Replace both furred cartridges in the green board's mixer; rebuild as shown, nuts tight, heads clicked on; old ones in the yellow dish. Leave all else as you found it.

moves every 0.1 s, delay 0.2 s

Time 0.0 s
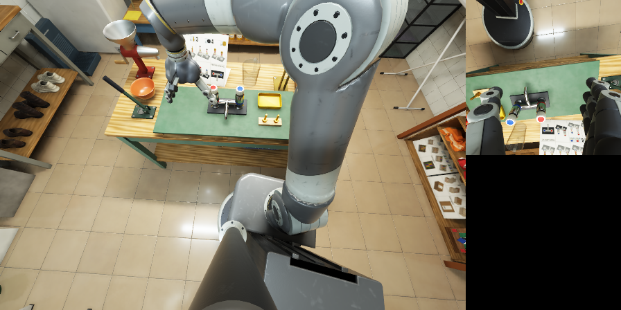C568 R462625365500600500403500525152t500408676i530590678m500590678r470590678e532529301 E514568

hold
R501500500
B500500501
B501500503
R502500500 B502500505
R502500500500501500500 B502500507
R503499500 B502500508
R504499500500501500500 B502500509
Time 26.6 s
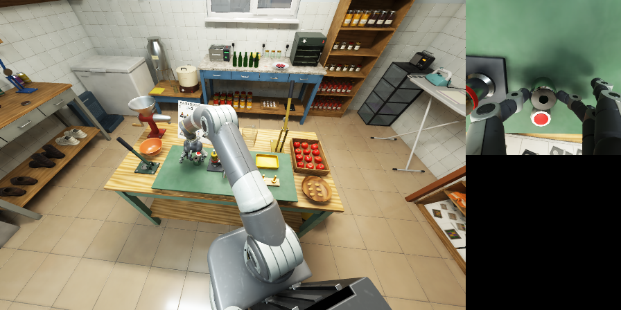C549 R441699418497600500400497509054t500460676i530598676m500538678r470598676e492575352 E481549

R500481500500501500500i500516490r500516490
R502471500i500514490r500514490
R505462499i500511491m500501500r500511491
R511456498i500508493r500508493
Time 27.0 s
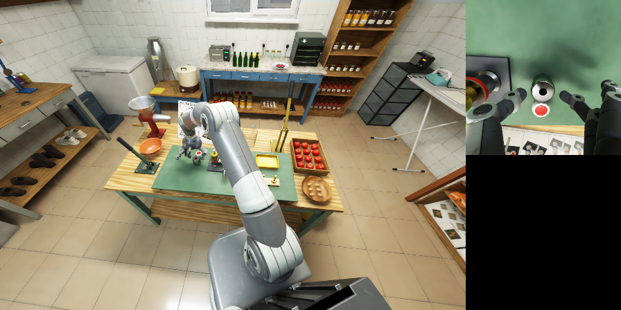C549 R442690418497600501401497511064t500455676i530615665m500542678r470615665e493569349 E481549

R517456498i500505495r500505495
R525460498
R532465497i500502498r500502498
R538472495
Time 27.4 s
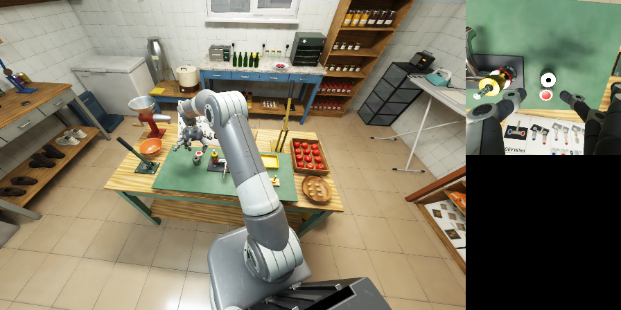C549 R449671418496600501401496511064t500455676i530623658m500543678r470623658e500557343 E481549

R543479494
R546486495
R547490495
R548494495
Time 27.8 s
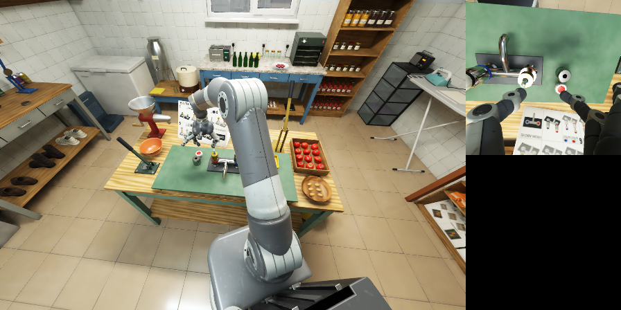C549 R467661415496600501401496511064t500455676i530624657m500543678r470624657e510547337 E481549

R548497495
R549500494
R549501494
R548504494
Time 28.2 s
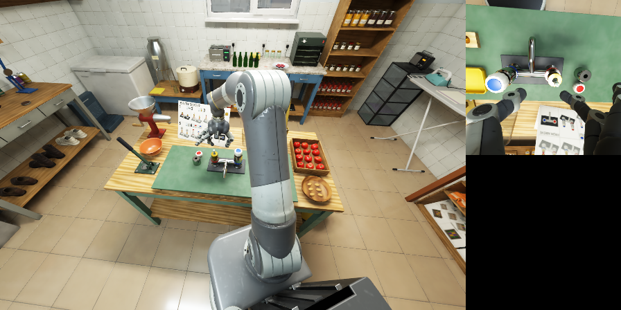C549 R488660413496600501401496511064t500455676i530624657m500543678r470624657e520541331 E481549

R545508495
R536515496
R525519498
R512519499500500500500
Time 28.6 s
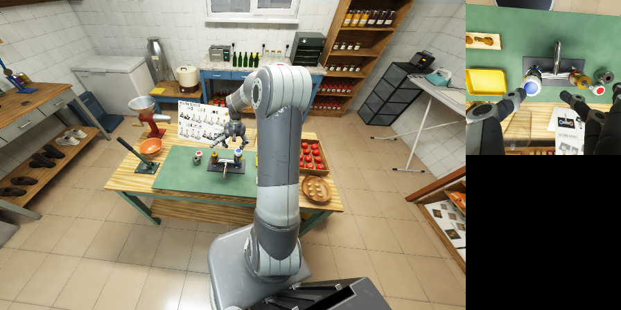C549 R507663410496600501401496511064t500455676i530624657m500543678r470624657e527540330 E481549

R503516499
R500512500
R500510500
R500507500
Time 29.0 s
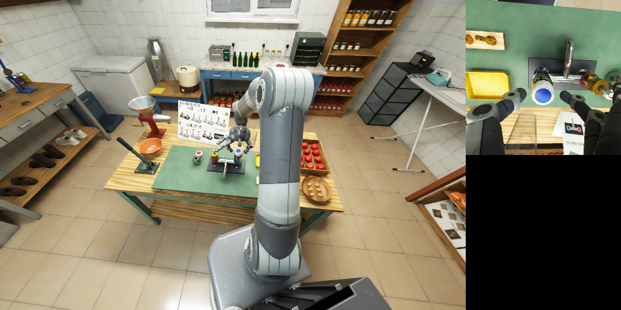C549 R511670410496600500401496511064t500455676i530624657m500543678r470624657e529542333 E481549

R500503500
hold
R500500500
R500500500
hold
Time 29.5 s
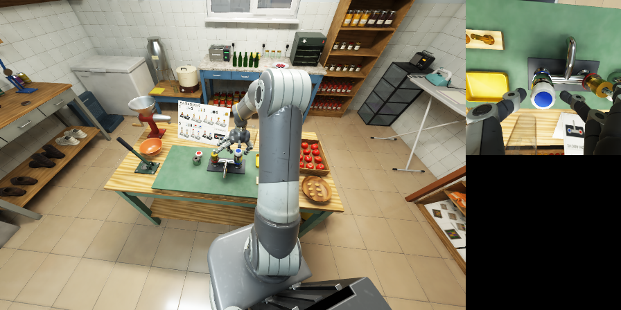C549 R511672410496600501401496511064t500455676i530624657m500543678r470624657e529542333 E481549

Rt500504500m500496500
Rt500505500m500495500
hold
Rt500505500m500495500
Rt500505500m500495500
Rt500505500m500495500
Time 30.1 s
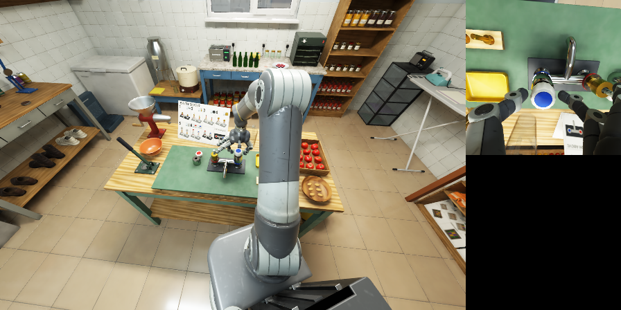C549 R511672410496600501401496511055t500459676i530624657m500538678r470624657e529542333 E481549

Rt500505500m500495500
Rt500505500m500495500
Rt500505500m500495500
Rt500504499m500493498
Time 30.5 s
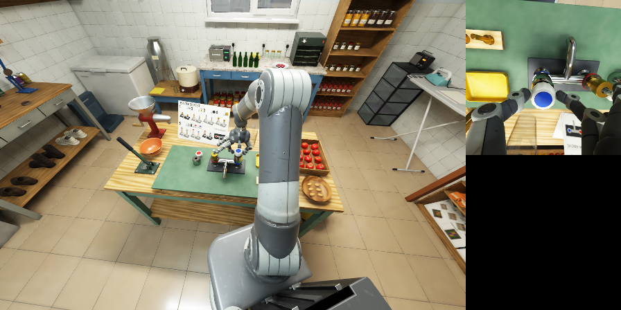C549 R511672410496600501401496511044t500465676i530624657m500532678r470624657e529542333 E481549

Rt500515496i500496504m500477493r500496504
Rt500525491i500493506m500462484r500493506
Rt500529489i500493506m500457480r500493506
R500496500t500530489i500492506m500457480r500492506
R500492500i500492506r500492506
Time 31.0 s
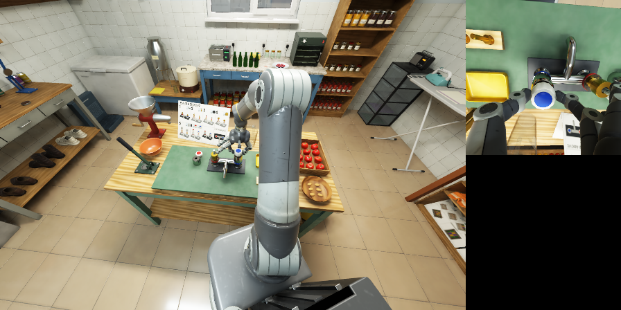C549 R511673410496600501401496511040t500467675i530619662m500530677r470619662e529542333 E481549

R500489500i500492506r500492506
R500490499i500492505r500492505
R500494500i500492505r500492505
Ri500492505r500492505
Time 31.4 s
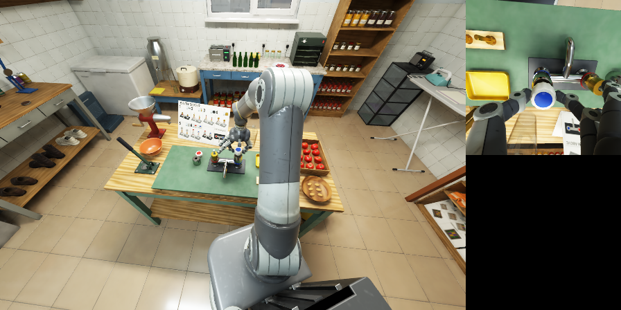C549 R511669410496600501401496511040t500467675i530610668m500530677r470610668e529541332 E481549

Ri500492505r500492505
Ri500492504r500492504
Rt500527491i500495502m500460483r500495502
R500498500t500522493i500497501m500466487r500497501
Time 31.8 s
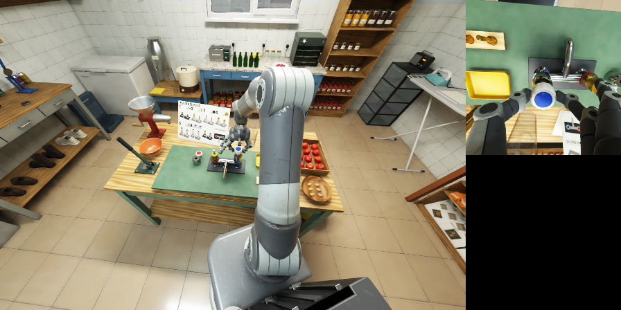C549 R511668410496600501401496511040t500467675i530600674m500530677r470600674e529541331 E481549

R500495500t500519494i500496501m500470489r500496501
R500491500t500517495m500473491
R499488499t500516496m500476492
R492487497t500514496m500477493
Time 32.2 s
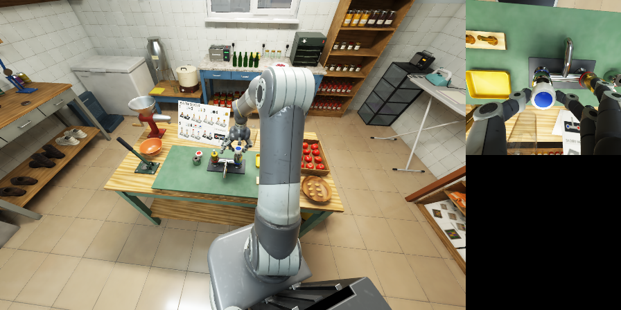C549 R511666410496600501401496511040t500467675i530595676m500530678r470595676e529540330 E481549

R483488494t500514497m500479494
R470497490t500513497
R460506487i500501500m500480494r500501500
R455513486t500513497
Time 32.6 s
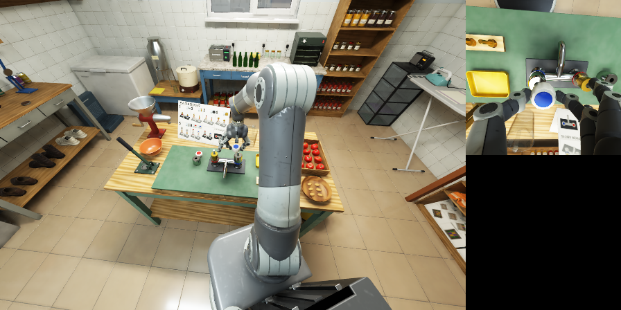C549 R503662408496600501401496511041t500466676i530594676m500531678r470594676e526538328 E481549

R455517486m500481494
R456519486
R457519486
R457520485t500512497
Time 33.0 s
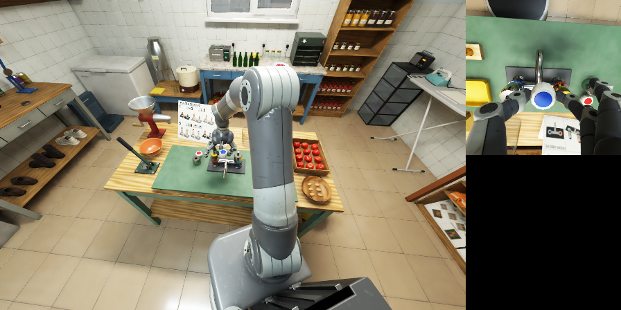C549 R483669402497600500401497511041t500466676i530595676m500531678r470595676e518540329 E481549

R457520486m500482495
R458521486
R459522487
R459523487
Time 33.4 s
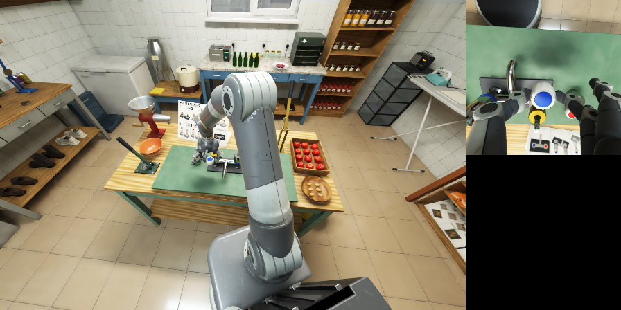C549 R462680395497600500401497511041t500466676i530595676m500531678r470595676e508545333 E481549

R459525486
R461527487
R465528488
R473528491
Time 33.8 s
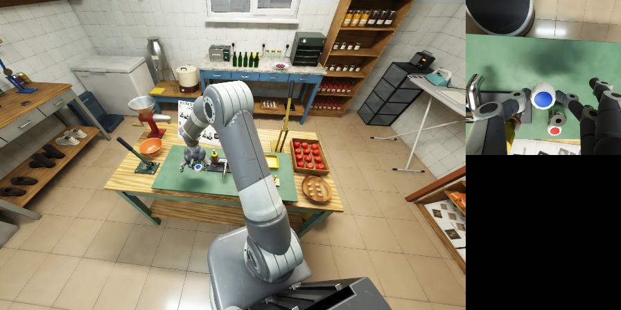C549 R447690390497600500401497511041t500466676i530595676m500531678r470595676e496552336 E481549

R482526494
R492521498
R499516499
R501510500
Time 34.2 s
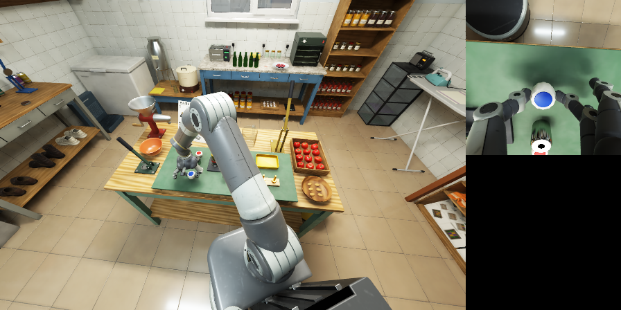C549 R438701387497600500401497511041t500466676i530595676m500531678r470595676e488560339 E481549

R501506500
hold
hold
R500502500500499500500t500506499m500491498
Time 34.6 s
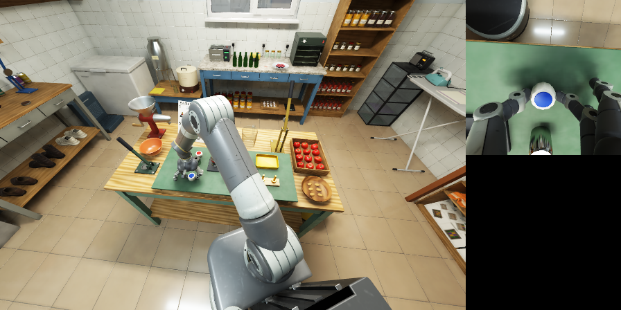C549 R438704387496600501401496511041t500466676i530595676m500531678r470595676e488562341 E481549

R500502500500498500500t500499500m500499500
R500501500t500498500m500501500
R500500500t500497500m500503500
R501495500t500497500m500504500
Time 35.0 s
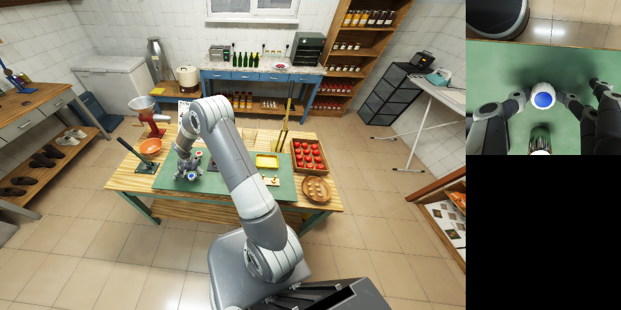C549 R438704387496600501400496509044t500464676i530595676m500532678r470595676e488562341 E481549

R501489500500501500500t500492500i500509496m500509500r500509496
R500484500500502500500t500490500i500517491m500511500r500517491
R501482500i500517490r500517490
R509479503i500516489r500516489
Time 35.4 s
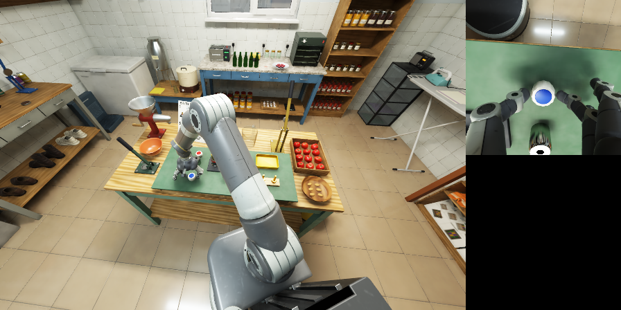C549 R438700387496600501401496510058t500458676i530602673m500539678r470602673e489559339 E481549

R519476506i500514489r500514489
R529474509i500511491r500511491
R537473512i500508494r500507494
R540474513r500504497
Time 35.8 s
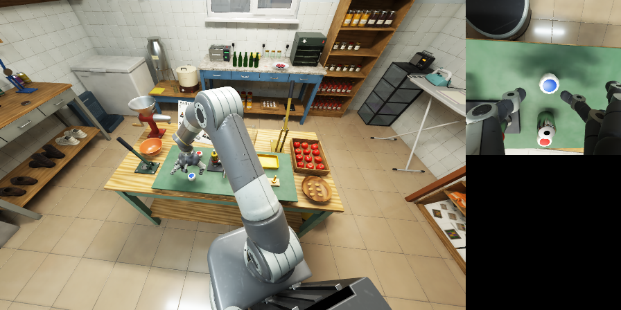C549 R446690389496600501401496511067t500454676i530620660m500544678r470620660e496552336 E481549

R541475514
R541476514
R541477513
R542478513
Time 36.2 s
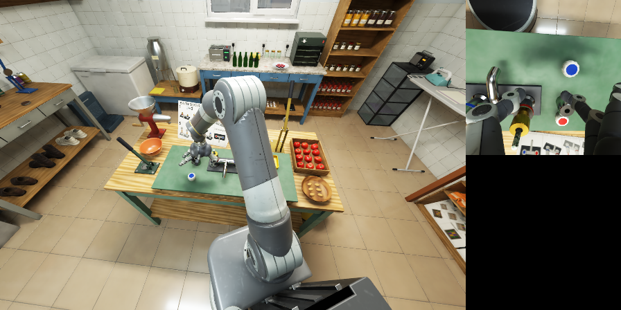C549 R463678395496600501401496511067t500453676i530625657m500544678r470625657e508545333 E481549

R542478514
R542479514
R543480514
R543482515
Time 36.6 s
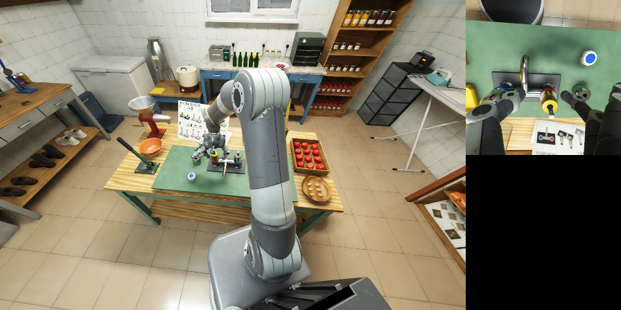C549 R482669401496600501401496511067t500453676i530625657m500544678r470624657e518540329 E481549

R544485515
R544493515
R541502513
R530514509
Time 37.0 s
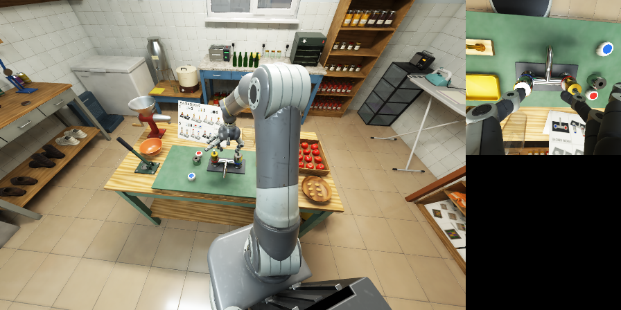C549 R502662407496600501401496510067t500453676i530625657m500544678r470624657e526538328 E481549

R517523506
R506524502
R501521501
R500520500
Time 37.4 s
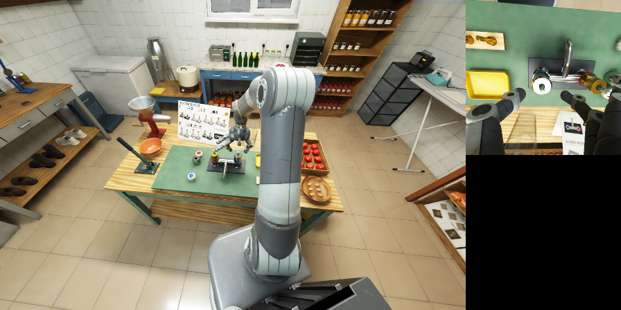C549 R511671410496600500401496511067t500453676i530625657m500544678r470624657e530542333 E481549

R500521500
R500519500
R500514500
R500508499
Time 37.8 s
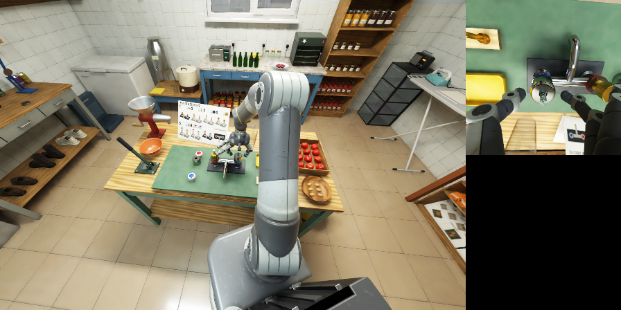C549 R511680410496600500401496511067t500453676i530625657m500544678r470624657e529546337 E481549

R500504499
hold
hold
hold
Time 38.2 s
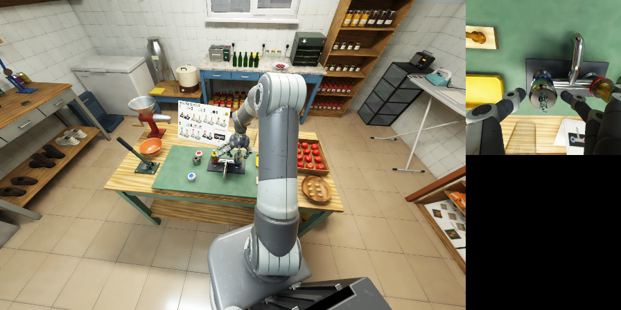C549 R511682410496600501401496511067t500453676i530625657m500544678r470624657e529547338 E481549

Rt500505500m500495500
hold
Rt500505500m500495500
Rt500505500m500495500
Rt500505500m500495500
Rt500505500m500495500
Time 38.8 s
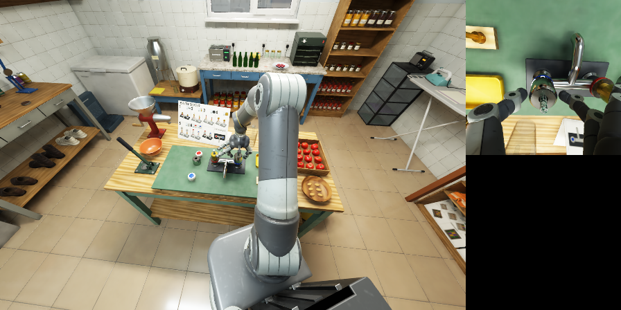C549 R511682410496600501401496511059t500458676i530625657m500540678r470624657e529546338 E481549

Rt500505500m500495500
Rt500501500m500495500
Rt500502499m500496499
Rt500507498i500497503m500489497r500495505
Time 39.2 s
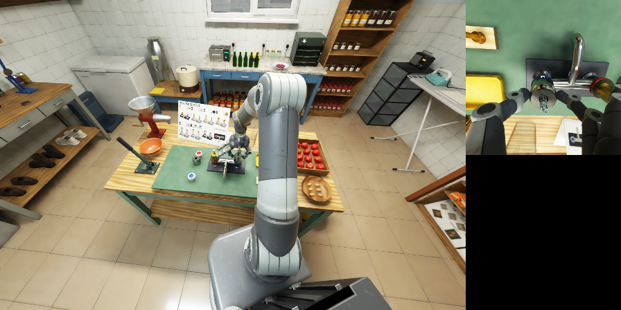C549 R511682410496600501401496511050t500461676i530625657m500535678r470624657e529546338 E481549

Rt500512497i500493506m500483495r500493506
Ri500491508m500483495r500493506
R500497500t500512498i500492506m500483496r500492506
R500493500i500492506r500492506
R500487500i500493505r500492506
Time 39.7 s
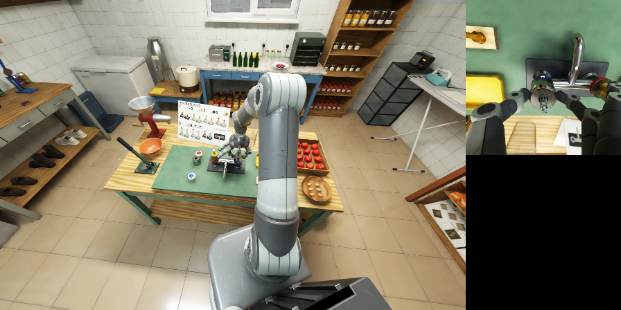C549 R511682410496600501401496511047t500463675i530616664m500533678r470617663e529546338 E481549

R500481500i500497502r500492505
R500474500m500482495r500492505
R500467500i500501499r500493504
R500466500r500493504
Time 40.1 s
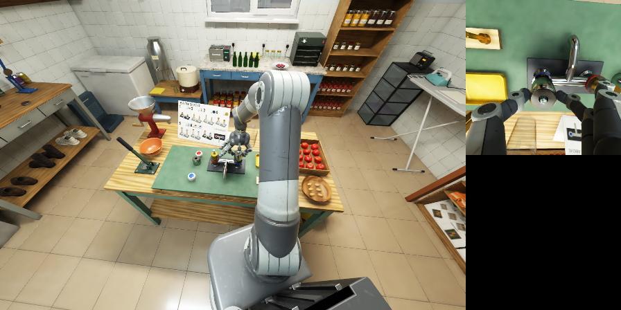C549 R511674410496600501401496511047t500463676i530606672m500534678r470607670e529543334 E481549

R500468500
R495474500r500495503
R485481499
R472488497
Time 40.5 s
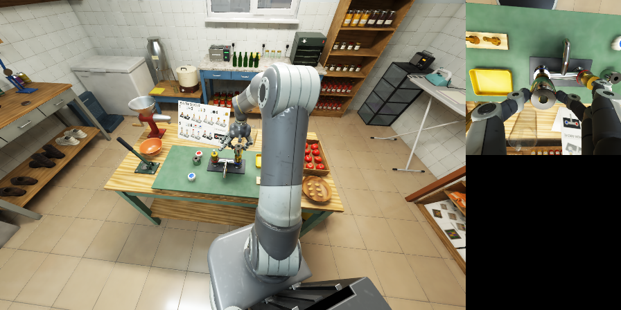C549 R510660410496600501401496511047t500463676i530603674m500534678r470600674e529538327 E481549

R461493495
R454495495
R451497494
R451500494
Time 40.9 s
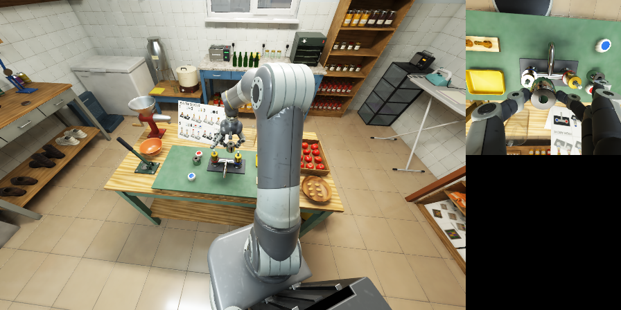C549 R494656408497600501401496511047t500463676i530603674m500534678r470598675e524538327 E481549

R451501494
R451502494
R452504495
R454510495
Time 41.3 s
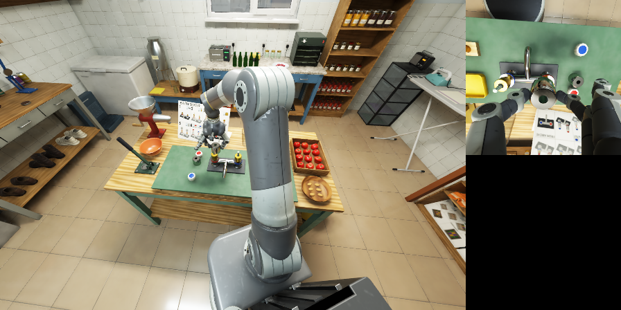C549 R472656406497600501401497511047t500463676i530603674m500534678r470598675e515540329 E481549

R455516495
R458523495
R463530495
R470536496
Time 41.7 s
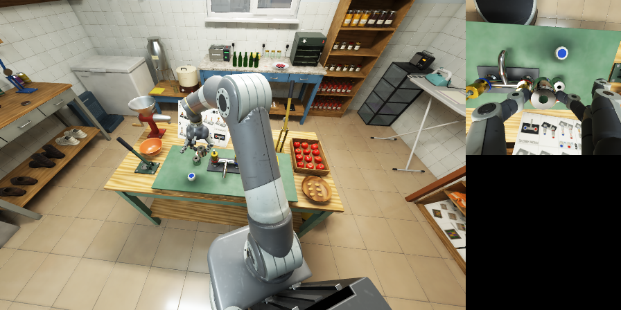C549 R452663404497600500401497511047t500463676i530603674m500534678r470598675e505546334 E481549

R477541498
R483544498
R489545499e483522513
R494540499
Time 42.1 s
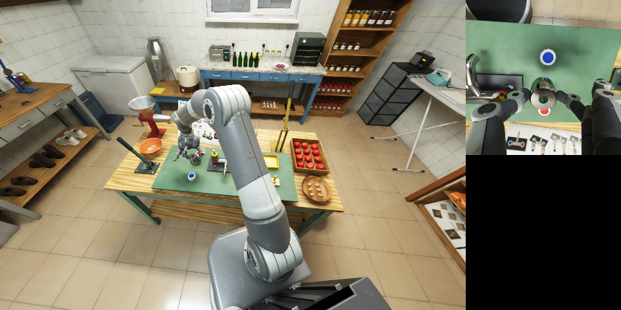C549 R441681402497600500401497511047t500463676i530603674m500534678r470598675e496556340 E481549

R498532500
R501524500
R501518500
R501513500
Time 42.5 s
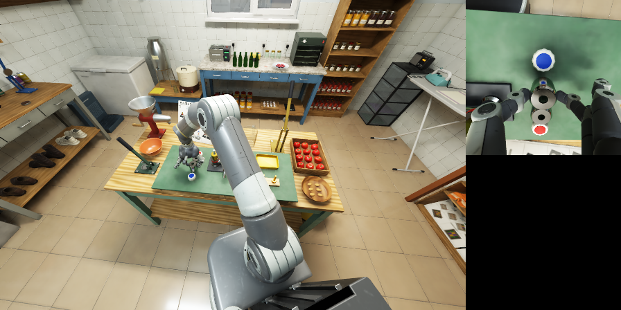C549 R439696402497600500401497511047t500463676i530603674m500534678r470598675e492564344 E481549

R501508500
R501504500
hold
hold
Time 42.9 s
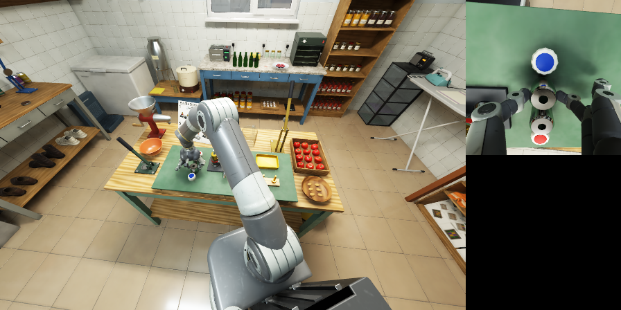C549 R439700402496600501401496511047t500463676i530603674m500534678r470598675e491566346 E481549

R500502500500499500500t500506499i500503498m500491498
R500502500500498500500t500499500i500501500m500499500
R500501500t500498500m500501500
R500500500t500497500m500503500
R501495500t500497500m500504500
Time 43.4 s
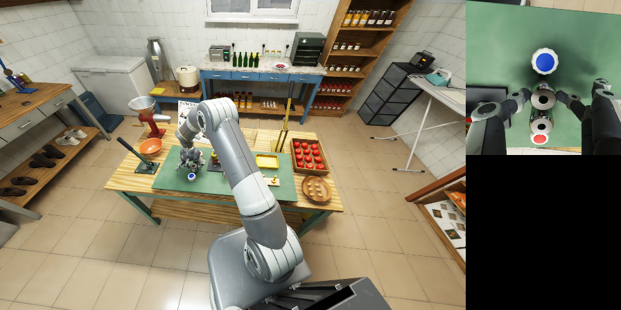C549 R439700402496600501400496509049t500462676i530602674m500535678r470598675e491566346 E481549

R501489499500501500500t500493500i500506496m500507500r500507496
R500484500500502500500t500494500i500514491m500506500r500514491
R499481500500505500500i500517488r500515490
R500479500500522500500t500498500i500512491r500515490
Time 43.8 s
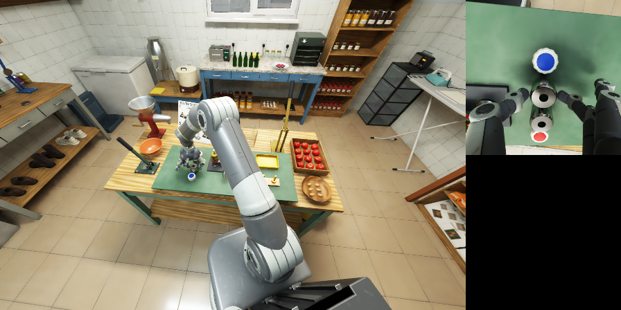C549 R440697402497600501401496510059t500458676i530605672m500540678r470601674e492564344 E481549

R501478500500542500500i500510492r500514490
R501476500500551500500r500510492
R501476500499552500500i500504496
R502477501499552500500i500502498r500504497
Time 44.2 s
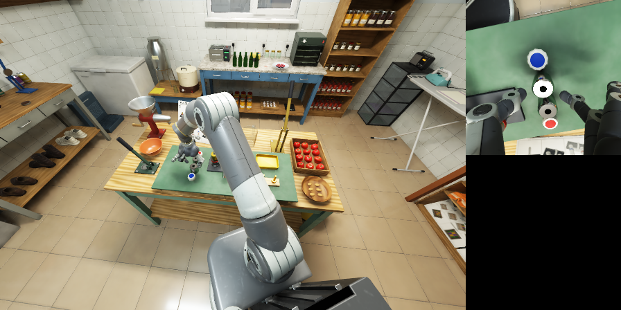C549 R440687402497600502415496552064t500455676i530621660m500543678r470621661e489557337 E481549

R503477501500552500500r500505496
R504476502500552499500i500504496r500504497
R505477501500552499500
R506478503500552500500
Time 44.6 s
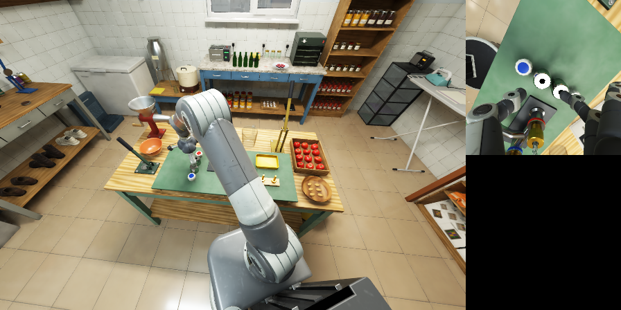C549 R441677403499600504479496598064t500455676i530621660m500543678r470625657e484553329 E481549

R508479503500551500500i500503497
R512480504500551500500
R514482505500552499500
R516485506500552499500i500503497
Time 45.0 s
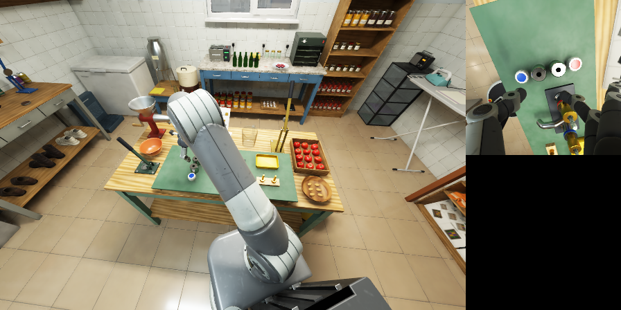C549 R444667404502600503556497583064t500455676i530621660m500543678r470625657e481551323 E481549

R518490507500551500500
R521495508500551500500
R523499508500552500500i500503497
R522502508500552499500
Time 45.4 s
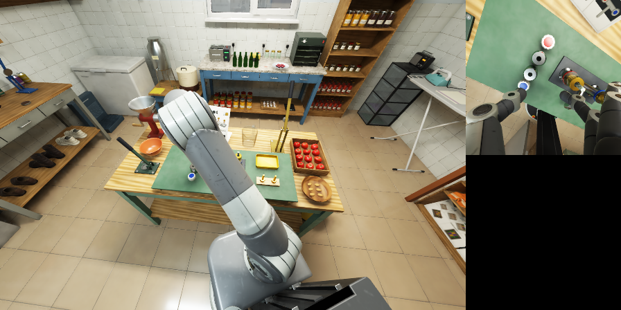C549 R452661407503600501598497517064t500455676i530620661m500543678r470625657e478551321 E481549

R522504508500552499500i500503497
R521505508500551500500i500503497
R522506508500552500500i500503497
R522507507500552500500i500503497
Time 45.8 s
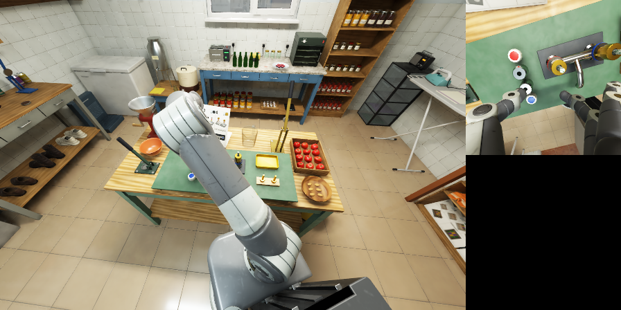C549 R462662410503600498580496441064t500455676i530618663m500543678r470625657e474555322 E481549

R520509507500551500500
R517513506500551500500
R515516505500548499500
R509517503500530499500
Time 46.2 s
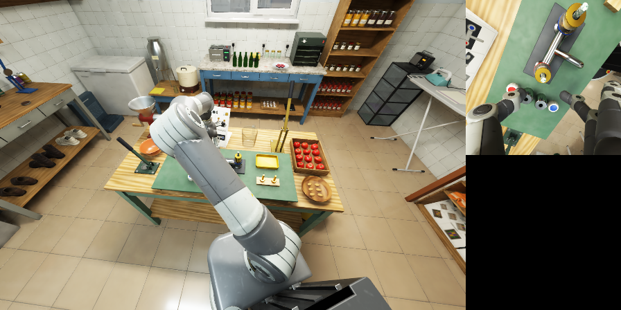C549 R470666413500600496513496401064t500455676i530616664m500543678r470625657e469562324 E481549

R503518501i500506495
R501520500
R500520499
R500517499i500505496
